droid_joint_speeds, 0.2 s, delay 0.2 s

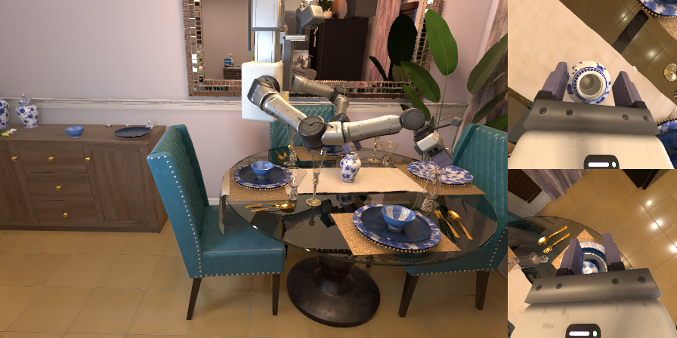R joints 66 41 -39 59 -138 64 18, 754 -499 317, 69 -16 -71, -23 -97 0, 35. L joints 74 38 -105 121 24 -53 -111, 473 54 146, 54 -42 -73, -62 -79 0, 74. Torso joints 480. Base. Camera 455 -1602 680, -29 88 -39, 95 31 1

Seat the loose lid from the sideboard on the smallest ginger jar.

[0.00, 0.00, 0.00, 0.00, 0.00, 0.00, 0.00, 0.63, 0.36, 0.25, 0.14, -0.01, 0.47, -0.03, -0.07, 0.31, 0.000, 0.000, 0.000, 0.00]
